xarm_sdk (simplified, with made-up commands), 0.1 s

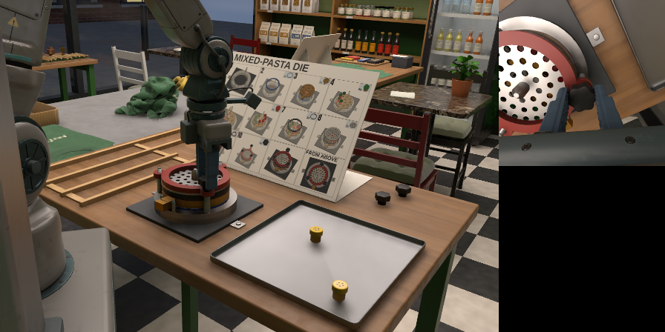R 260 -309 97, 0 -1 -100, -98 -18 0, 29. Base. Camera -528 -142 437, 89 -28 -36, -29 -96 3
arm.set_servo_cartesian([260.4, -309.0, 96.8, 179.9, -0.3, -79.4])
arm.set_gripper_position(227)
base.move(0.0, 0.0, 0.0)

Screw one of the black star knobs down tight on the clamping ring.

arm.set_servo_cartesian([260.1, -308.7, 96.7, 180.1, -0.2, -108.8])
arm.set_gripper_position(0)
base.move(-0.1, -0.1, 0.0)
